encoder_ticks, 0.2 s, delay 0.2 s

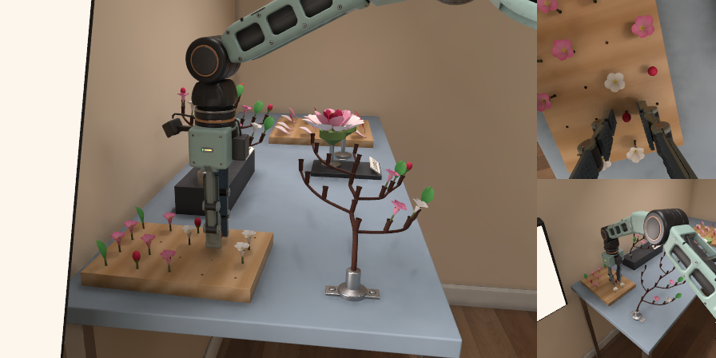R joints 19 61 9 56 -10 63 -9, 671 -170 55, 1 -1 -100, -2 -100 1, 35. Torso joints 403. Base. Camera 472 582 401, 14 -94 -31, -99 -15 1
2262,2745,2151,2685,1938,2760,1948,35,403,0,0,2048

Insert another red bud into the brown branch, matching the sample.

2262,2746,2151,2684,1938,2760,1948,10,403,0,0,2048
